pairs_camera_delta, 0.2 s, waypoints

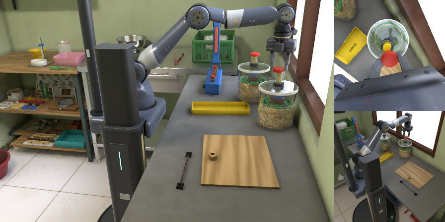R 477 -186 1326, 6 89 45, 84 19 -51, 46. Base. Camera 681, -5 -91 -41

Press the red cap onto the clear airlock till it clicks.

position x=+9 y=-1 z=+14 rotation rx=+4.6 ry=+0.9 rz=-2.6 grip=-12 | base forward=+0 left=+0 turn_left=+0.0
